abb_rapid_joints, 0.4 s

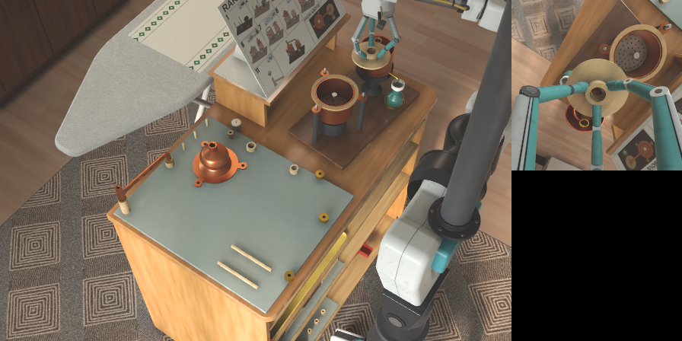R joints 87 89 -80 109 92 -96 16, 426 -565 272, 0 1 -100, 100 7 0, 30, tips 0 -21 198, 19 11 199, -18 11 199. Torso joints 438. Base. Camera -146 678 1615, 37 -45 -81, -81 -58 -4
MoveAbsJ [86.5,89.3,-80.2,109.0,92.0,-95.6,15.7], vmax, fine, tool0;
g_MoveTo 30.3;
Set_thumb [0.0,-20.8,198.3];
Set_index [19.5,11.2,198.8];
Set_middle [-18.3,11.0,198.7];
Set_torso [438.5];
Set_base [0.0,0.0,0.0];

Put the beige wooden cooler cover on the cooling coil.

MoveAbsJ [86.0,84.1,-78.2,89.1,89.0,-97.3,0.8], vmax, fine, tool0;
g_MoveTo 15.6;
Set_thumb [0.0,-6.9,194.2];
Set_index [-0.2,-0.3,191.2];
Set_middle [1.3,1.5,191.7];
Set_torso [439.6];
Set_base [0.1,-0.2,0.0];
